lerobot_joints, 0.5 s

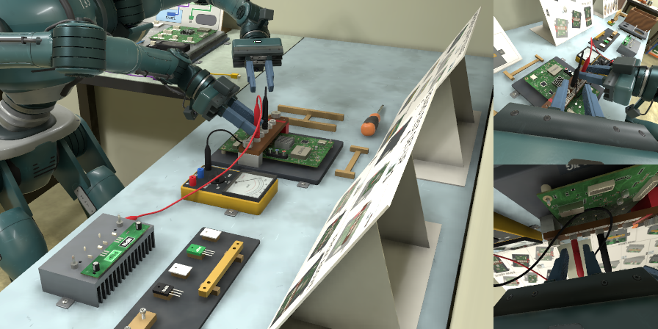R joints 98 -14 -110 93 -145 79 109, 469 184 885, 84 22 -50, -26 97 0, 28. L joints 99 97 -103 127 114 -31 148, 425 273 937, 60 -63 -50, -72 -69 0, 28. Torso joints 290. Base. Camera 1192 -788 1413, -54 71 -46, 80 61 0
{"right_j1.pos": 98.3, "right_j2.pos": -13.7, "right_j3.pos": -110.1, "right_j4.pos": 93.5, "right_j5.pos": -144.7, "right_j6.pos": 78.6, "right_j7.pos": 109.4, "right_grip.pos": 25, "left_j1.pos": 98.7, "left_j2.pos": 97.0, "left_j3.pos": -103.2, "left_j4.pos": 127.4, "left_j5.pos": 113.8, "left_j6.pos": -30.7, "left_j7.pos": 148.1, "left_grip.pos": 25, "t1.pos": 289.8, "forward.pos": 0.0, "left.pos": 0.0, "turn_left.pos": 0.0}

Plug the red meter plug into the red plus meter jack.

{"right_j1.pos": 99.9, "right_j2.pos": -13.0, "right_j3.pos": -108.0, "right_j4.pos": 98.5, "right_j5.pos": -143.3, "right_j6.pos": 82.4, "right_j7.pos": 110.4, "right_grip.pos": 25, "left_j1.pos": 98.7, "left_j2.pos": 97.0, "left_j3.pos": -103.3, "left_j4.pos": 127.4, "left_j5.pos": 113.8, "left_j6.pos": -30.7, "left_j7.pos": 148.1, "left_grip.pos": 25, "t1.pos": 289.9, "forward.pos": -0.1, "left.pos": 0.0, "turn_left.pos": 0.0}
